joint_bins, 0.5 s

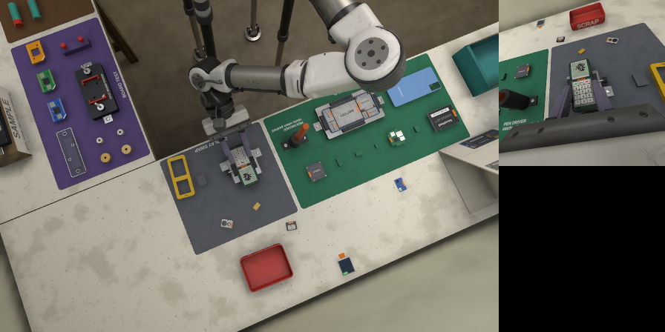R joints -8 102 118 138 141 99 -135, 598 -246 891, 79 0 -61, -2 -100 -2, 38. Torso joints 662. Base. Camera 737 -293 1731, -12 7 -99, 41 91 1

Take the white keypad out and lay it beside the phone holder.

132 130 117 128 117 133 130 82 128 128 128 128
